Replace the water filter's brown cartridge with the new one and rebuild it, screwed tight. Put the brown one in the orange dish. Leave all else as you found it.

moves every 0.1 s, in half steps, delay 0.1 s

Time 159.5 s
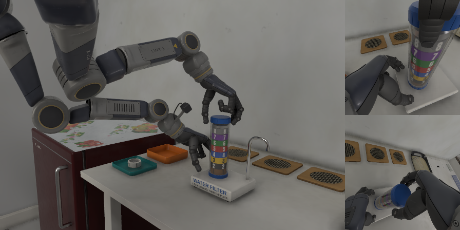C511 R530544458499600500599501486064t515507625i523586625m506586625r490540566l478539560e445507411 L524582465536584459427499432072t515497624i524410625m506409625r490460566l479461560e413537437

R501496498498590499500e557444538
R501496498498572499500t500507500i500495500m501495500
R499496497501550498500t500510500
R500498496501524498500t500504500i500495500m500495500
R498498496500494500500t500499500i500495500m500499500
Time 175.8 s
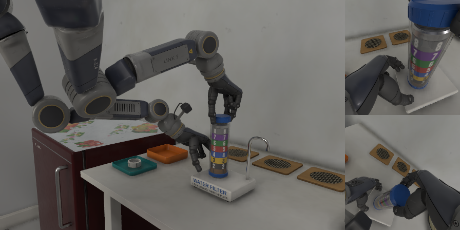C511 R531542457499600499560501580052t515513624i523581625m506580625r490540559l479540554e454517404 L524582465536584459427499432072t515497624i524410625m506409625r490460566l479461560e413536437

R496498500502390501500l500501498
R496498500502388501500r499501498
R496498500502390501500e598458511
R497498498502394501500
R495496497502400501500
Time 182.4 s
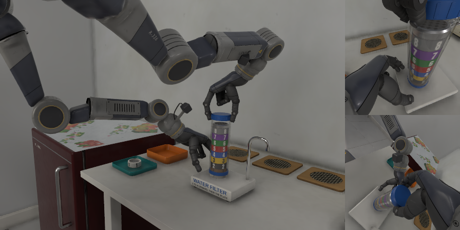C511 R531541458500600500415500553052t514512624i524579625m506580626r490543556l478542551e493498407 L524582465536584459427499432072t515497624i524410625m506409625r490460566l479461560e413537437

R497490498t504541488i498480496m499480494 Lt501485500i500507500m500507499r500500499l500500498
R497478498t504542488i498479496m499479494 Lt500497500i500503500m500503500r500500501l499500500
R497462498 Lt500486499i500507500m500508499r500500499l500500499
R498446499 Lt499505500i500499500m500500501r500500501l500500501
R498434499t505542487i498479496e505466512
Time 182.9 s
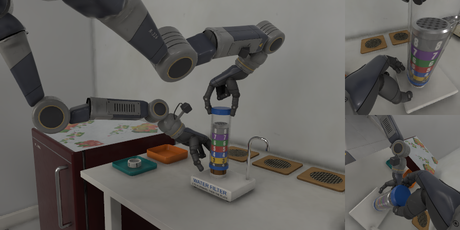C511 R531534458500600500416500554052t515513624i524579625m506580625r490543556l478542551e493496408 L524582465536584459427499432053t515485624i524416625m506417625r490460565l478461559e413537437

R497438498e503466511
R497452498e503474506
R497462498e505476507 L498498499
R501464498500502500500e493456519
R501456498e480426530 L498496499
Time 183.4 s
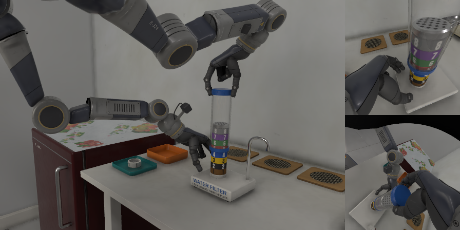C511 R531522458500600500416500554051t516513624i524579625m506580625r490543556l478542551e493490410 L524582465536584459427499432063t514492624i524414625m506414626r490460566l478461560e413537437

R494442499500498500500e478406529 L498492499
R492428498e489404519 L498490499
R495424497t503541488e498410508 L499488497e503498502
R503430490500502500500e508420498 L500486496
R514442480500506500500e512432491 L499484497501500498500
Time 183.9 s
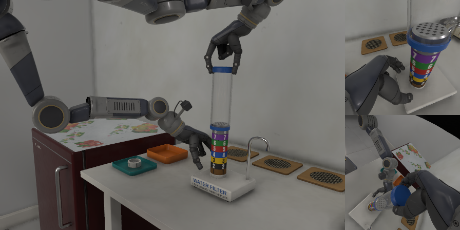C511 R531503457499600500416499554052t516513624i524579625m506580625r490543556l478542551e488463416 L524579465536584460427499432063t514492624i524414625m506414626r490460566l478461560e413536437

R525456469498510499500e517450487 L499484497
R539474453498514499500t503540488m500480494e524466484 L499486497
R551488442500518500500e528474479 L499486497
R555496435500522500500e533486480 L499488497
R555498435500522500500e535496479 L499490497
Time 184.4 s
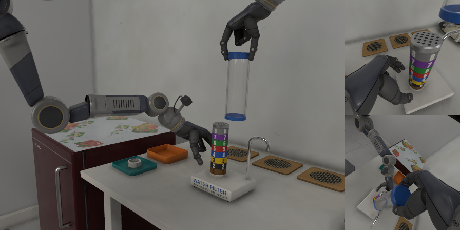C511 R543497445499600500425500566052t515513624i524579625m506580625r490543556l478542551e493454412 L524576465537584460427500432063t515492624i524414625m506414626r490460566l478461560e413537437

R548498442500518500500e534498478 L499492497
R539498453500514500500
R525498469498510499500 L498498499
R513498482498506499500
hold
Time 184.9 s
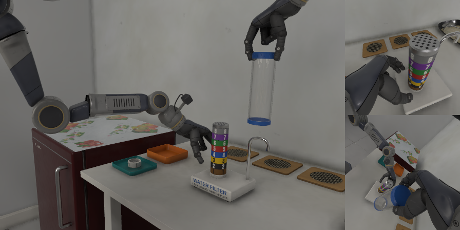C511 R553497434499600500434500575052t515513624i524579625m506580625r490543556l478542551e500453408 L524575465537584460427500432063t515492624i524414625m506414626r490460566l478461560e413537437

hold
hold
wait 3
L497498501
R494496499
hold
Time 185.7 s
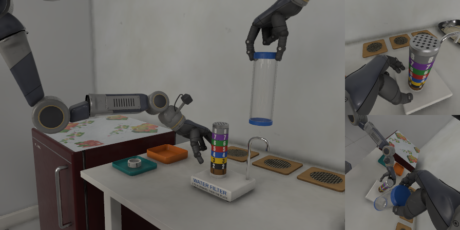C511 R553497434499600500434500575052t515513624i524579625m506580625r490543556l478542551e499453408 L524575465537584460427500432063t515492624i524414625m506414626r490460566l478461560e413537437

hold
R497498498 L497498498
Lt500499500i500502500m500501500
L499500497t501495500m500503499
L503500495t501499500m500501500
L507500488
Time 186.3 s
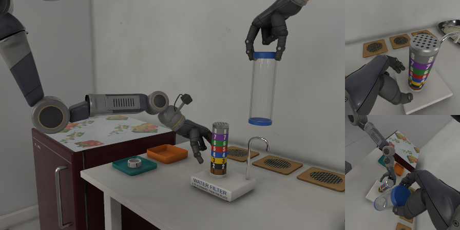C511 R553497434499600500434500575052t515513624i524579625m506580625r490543556l478542551e499453409 L524575465537584460427500432059t515490624i524415625m506416625r490460566l478461560e413536437

L511500481t500501500
L515500479501500498500
L517502480
L514502480
L509502484
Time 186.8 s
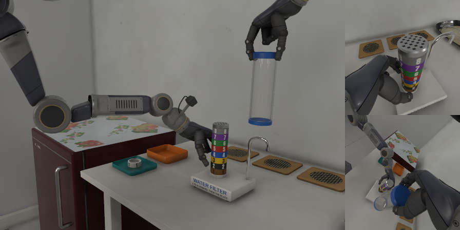C511 R553497434499600500434500575052t515513624i524579625m506580625r490543556l478542551e499453409 L528576460537584460427500432060t515490624i524416625m506415626r490460566l478461560e416536436

L505502491
L503500495
hold
hold
Lt500498500i500502500m500503500
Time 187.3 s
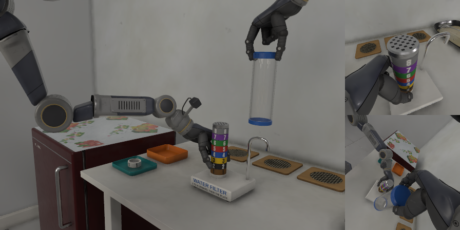C511 R553497434499600500434500575052t515513624i524579625m506580625r490543556l478542551e499453409 L530576458537584460427500432060t515490624i524416625m506415626r490460566l478461560e416535436

Lt500495500i500505500m500505500
Lm500505500
Rt504539489i497479496m500480495 Lt500496500i500505500m500504500
Lt500493499m500504499r500500499l501500499
Lt500499500m500501500r501500500l501500500
Lt500494499i500504499m500504499r500500499
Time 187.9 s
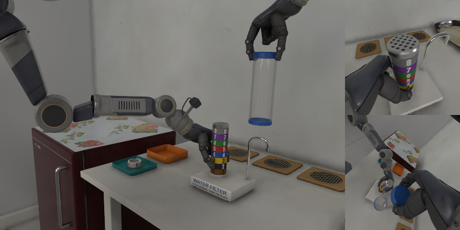C511 R553497434499600500434500575052t516513624i524579625m506580626r490543556l478542551e499453409 L530576458537584460427500432047t515483624i524422625m506422625r490460566l479461559e416535436

Lt501485498i499508499m500508498r500500498l500500498
L498498499t502472493i499514497m500515496r500500497
Lt503466490i498517497m500517495r500500497l501500497
Lm500516495r500500497l501499497
L498496499t503466489i498519496m500518495r500500497
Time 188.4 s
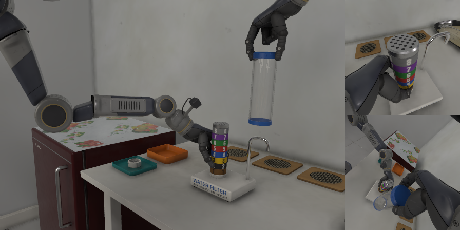C511 R553497434499600500434500575052t516513624i524579625m506580626r490543556l478542551e499453409 L530576458537584460427500432040t515480624i523425625m506425625r490460562l479461556e416535436

L498494499r500500497l500500498
L497488498r500500497l500500498
L493482496l500500498
L484482488r500499497l500499498
L473486479
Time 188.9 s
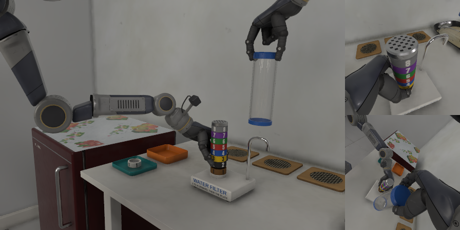C511 R553497434499600499434500575052t516513624i524579625m506580626r490543556l478542551e499453409 L529574457537584460427500432040t515481624i523426625m506426625r490460559l479460553e416536435

L460488470
L451492462r499499499l500499499
Rt502539489 L448496458
L446498457
L449502461r500499499l500499499
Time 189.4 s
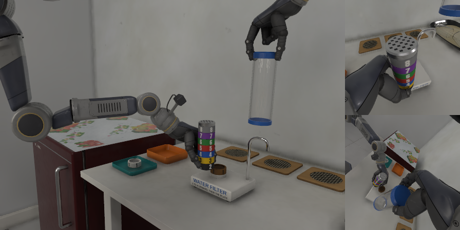C511 R553497434499600500434500575052t515513624i524579625m506580626r490543556l478542551e499453409 L516573447537584460427501432040t515481624i523426625m506426625r490458557l478459552e401541429

L452508463
L459516467
L465526473
L473536479
L479542485
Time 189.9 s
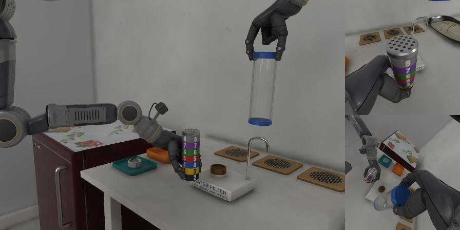C511 R553497434499600500434500575052t515513624i524579625m506580626r490543556l478542551e499453408 L506579439537584460427501432040t515481624i523426625m506426625r490458556l478458551e390543426

L482542487
L484536488
L487526490
L492514493
L495506497t505465489m499517494r500499500
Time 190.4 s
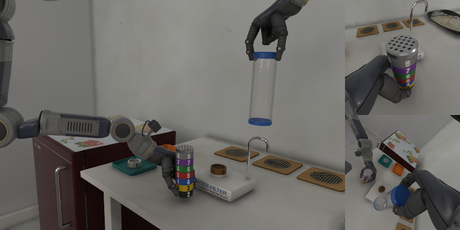C511 R553497434499600500434500575052t515513624i524579625m506580626r490543556l478542551e499453408 L503589436537584460427500432040t515481624i523426625m506426625r490458556l478458551e386543425

hold
hold
hold
hold
L500498500
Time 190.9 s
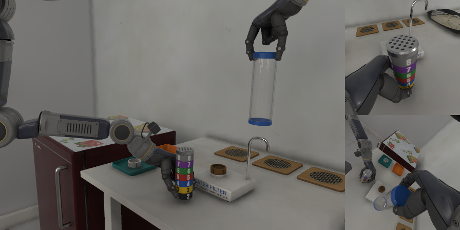C511 R553497434499600500434500575052t515513624i524579625m506580626r490543556l478542551e499453408 L503589436537584460427500432040t516481624i523426625m505426625r490457556l478458551e386543425

L500502500
L499504502503500499500
L497504501
L498504499
L498502499t502465489i499518496
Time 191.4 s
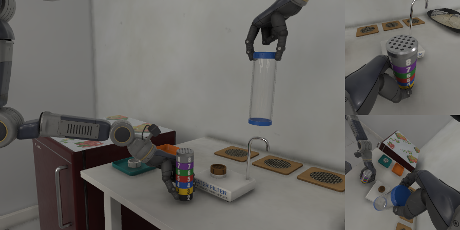C511 R553497434499600500434500575052t515513624i524579625m506580626r490543556l478542551e499453408 L503591436537584461427501432040t516481624i523426625m505426625r490457556l478458551e386543425

L498502499t502473492i499513497m500512496
Lt500491498i500505499m500504499
Lt500501500i499499500m500499500
Lt500502500i500498500m500498500
Lt501503500i500497500m500497500
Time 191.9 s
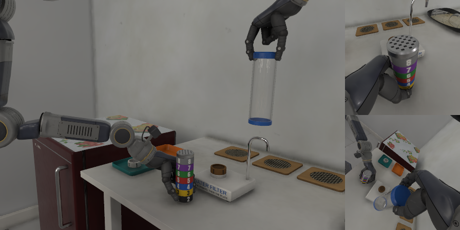C511 R553497434499600500434500575052t515513624i524579625m506580626r490543556l478542551e499453408 L503591436537584461427501432044t515483624i523424625m505424625r490457556l478458551e386543425

Lt501503500i500496500m500496500
Lt500512500i500488500m500489500r500502503l501502502
Lt499509500i500492500m501491500r500502506l500501503
Lm501494500r500501504l500501504
Lr500501503l500501503
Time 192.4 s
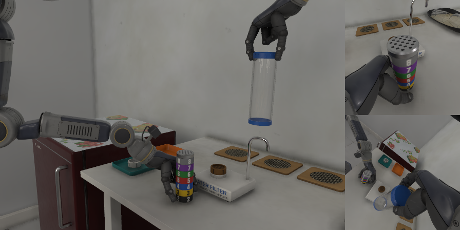C511 R553497434499600500434500575052t515513624i524579625m506580626r490543556l478542551e499454408 L503591436537584461427501432065t515493624i524414625m506414625r490459561l478459554e386543425

Lr500500502l501503504
Lt500499500l501502503
Lt500499500r500500502l501501503
Lr500500502
Lr500500502
Lr500500502l500500501
L496496502
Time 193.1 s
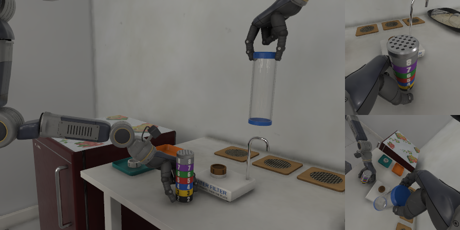C511 R553497434499600500434500575052t515513624i524579625m506580626r490543556l478542551e499454408 L503591436537584461427501432064t515493624i524414625m506414625r490459564l479461558e386543425

L491494507
Rt504539489 L484490516r500501501
L480486523
L478476529
L481468536
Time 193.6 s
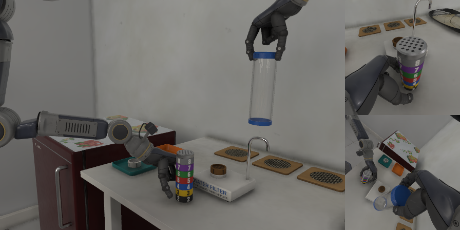C511 R553497434499600500434500575052t515513624i524579625m506580626r490543556l478542551e499454408 L500589440537584461427501432064t515493624i524414625m506414625r490460566l479462559e384543424

L496462539
L513458540
L534454541
L547456539502500501500t500498500i500501500m500501500
L551464532507502504500t500499500
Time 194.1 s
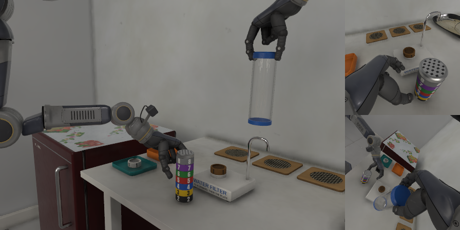C511 R553497434499600500434500575052t515513624i524579625m506580626r490543556l478542551e499454408 L503578451537584461427501432064t515493624i524414625m506414625r490460566l479462559e393542427

L550472525510504506500
L549482515515508511500
L545490506520510517500
L544494500524510519500
L543496498525510517500
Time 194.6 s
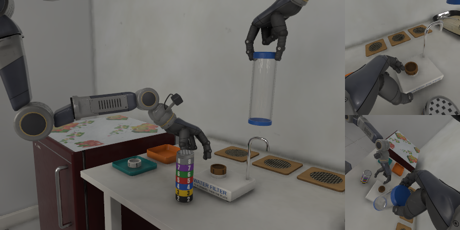C511 R553497434499600500434500575052t515513624i524579625m506580626r490543556l478542551e499453409 L517573457526592471422502437062t515492624i523415625m506415625r490460566l479462559e410538433

L543496498525512517500
L543498498524512519500
L538498499522510518500
L532498498520508514500
L522498499514506508500
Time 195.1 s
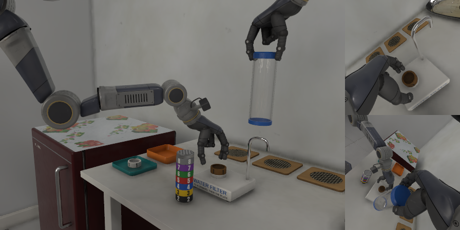C511 R553497434499600500434500575052t515513624i524579625m506580626r490543556l478542551e499453409 L528573457507599491416501446062t515492624i523415625m506415625r490460566l479462559e426530436

L512496500509504505500
hold
L498498499
L497500498500500500500
hold
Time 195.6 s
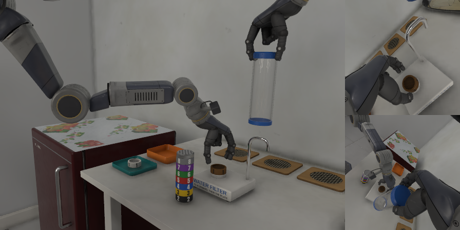C511 R553497434499600500434500575052t515513624i524579625m506580626r490543556l478542551e499453409 L531573457503600496414501449062t515492624i523415625m506415625r490460566l479462559e428529436

Lt500499500
L497502501t500493500i500503500m500503500r500500499l500499500
L497510501t500498500i500502500m500502500r500499500
L498520499t500492500i500504500m500504500r500499499
L497524498t500502500i501500500m500501500r500500501
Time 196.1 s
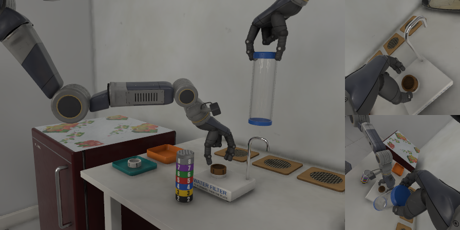C511 R553497434499600500434500575052t515513624i524579625m506580626r490543556l478542551e499453409 L531574457503600496414500449057t515488624i523417625m506416625r490460566l479461559e428529436

L497522498500502500500i500499500m500499500
L497520498m500499500
L497512501m500499500
L497508501
hold
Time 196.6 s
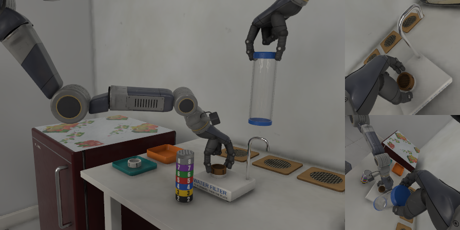C511 R553497434499600500434500575052t515513624i524579625m506580626r490543556l478542551e499453409 L531581457503600496414500449058t515490624i524416625m506417625r490460566l479461559e428529436

hold
Lt500495500i500504500m500504500
Lt500487500i500512500m500512500
Li500512500m500512500
Lt500489500i500512500m500512500
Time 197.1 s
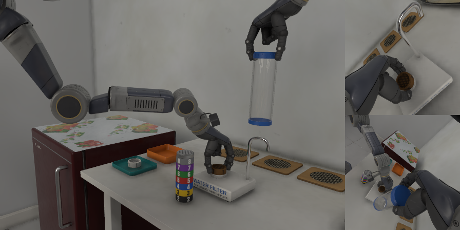C511 R553497434499600500434500575052t515513624i524579625m506580626r490543556l478542551e499453409 L531581457503600496414500449045t515483624i524423625m506423625r490460566l479461559e428529436

Lt500493499i500502500m500503499r500500499
Lt502474493i499511497m500511495r500500497l500500498
Lt504457483i498519494m499519491
Lt505454480i497522493m499522491r500500497l501500497
Lt505453480i497525493m499525491r500500497
L500496500r500500497l501499498
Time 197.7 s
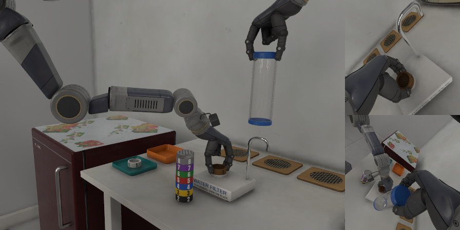C511 R553497434499600500434500575052t515513624i524579625m506580626r490543556l478542551e499453409 L530581457502600496414500449039t515480624i524426625m506425625r490460563l478461557e428529436

L500494500r500500497l501499498
L498490499t505453479r500500497l500500498
L498486499l500500498
L497482501r500499497l500500498
L498476499t505454480l500499498
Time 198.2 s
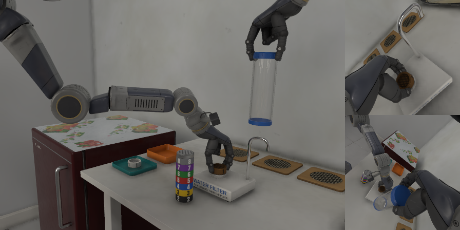C511 R553497434499600499434500575052t515513624i524579625m506580626r490543556l478542551e499453409 L531580457502600496414500449039t515480624i524426625m505426625r491460559l479460554e428529436

L498476499t505456481m500524490
L494486499i497524493r499499499l500499499
Lt504457482m500523491l500499499
L497500501
Li497523493r500499499
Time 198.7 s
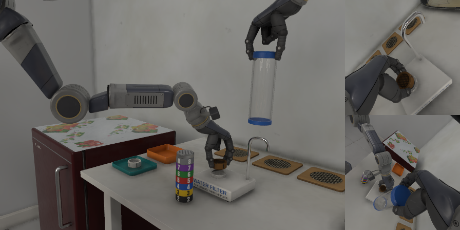C511 R552497434499600500434500575052t515513624i524579625m506580626r490543556l478542551e499453409 L531577457503600496414500449039t515480624i524426625m506426625r490459557l478458551e428529436

hold
L496498500
L491496507
L485494517
L475492534
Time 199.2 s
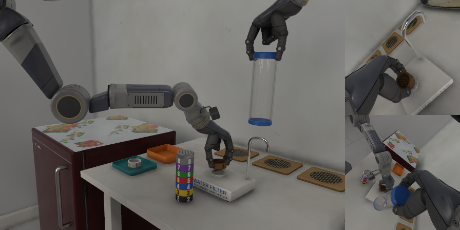C511 R553497433499600500434500575052t515513624i524579625m506580626r490543556l478542551e499453409 L530577458503600496414500449039t515480624i524426625m506426625r490458556l478458551e427529436

L465492551
L453496568
L447500578
L442504584
L442506587
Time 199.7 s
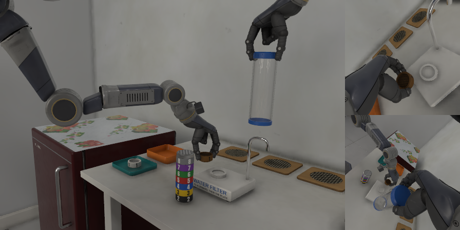C511 R553497434499600500434500575052t515513624i524579625m506580626r490543556l478542551e499453409 L521576473503600496414500449039t515480624i524426625m506426625r490458556l478458551e421532440

L443508585
L443506585
L442506584
L442506584
L443508585
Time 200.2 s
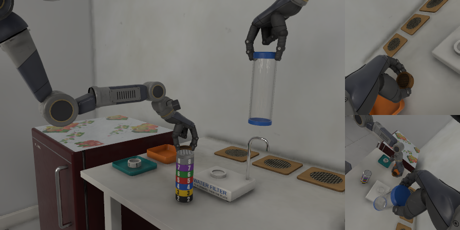C511 R553497434499600500434500575052t515513624i524579625m506580626r490543556l478542551e499453409 L505578497503600496414500449039t515480624i524426625m506426625r490458556l478458551e415534445

L445508582
L451510571
L458508559
L472506539
L483504520
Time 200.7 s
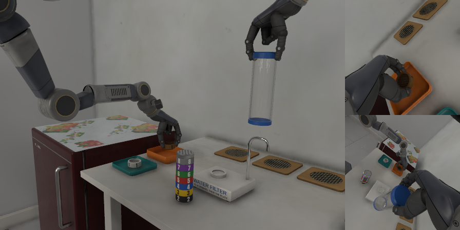C511 R553497434499600499434500575052t515513624i524579625m506580626r490543556l478542551e499453409 L491581519503600496414500449039t515480624i524426625m506426625r490458556l478458551e412532454

L493500508
L497498501
Rt503539489i499480496m499480494
hold
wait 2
L498506499
